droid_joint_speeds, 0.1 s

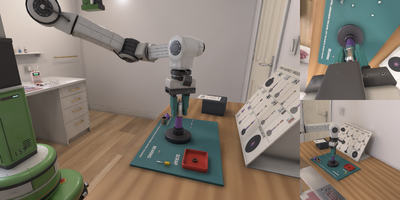R joints -42 64 77 76 -61 -95 -152, 875 6 113, 0 0 -100, 84 54 0, 31. Torso joints 480. Base. Camera 965 -584 340, -31 90 -29, 95 32 0

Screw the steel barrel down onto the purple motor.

[0.04, -0.01, -0.03, -0.05, 0.02, -0.04, -0.17, 0.67, 0.000, 0.000, 0.000, 0.00]
